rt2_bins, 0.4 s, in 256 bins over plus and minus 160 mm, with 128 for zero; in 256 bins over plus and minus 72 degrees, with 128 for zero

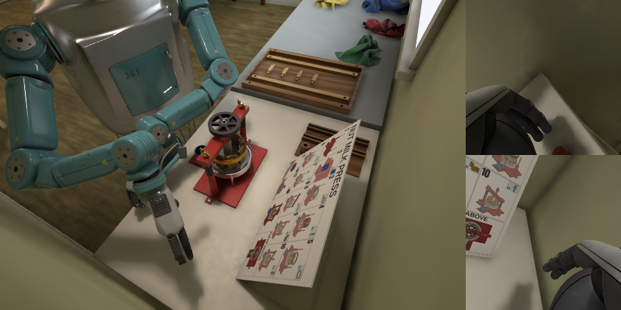R 593 -216 934, 0 -1 -100, 94 -33 1, 96, tips 15 -12 123, 21 105 124, 4 106 125. L 364 -214 824, 0 0 -100, -34 94 0, 38, tips 15 -20 124, 21 -73 125, 4 -73 125. Base. Camera 857 -245 1482, -50 39 -78, 67 74 -6

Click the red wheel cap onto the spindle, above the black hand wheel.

0 128 128 128 128 128 128 0 128 128 128 128 128 128 128 128 128 129 128 125 128 128 128 153 128 128 128 128 128 128 128 128 128 128 128 128
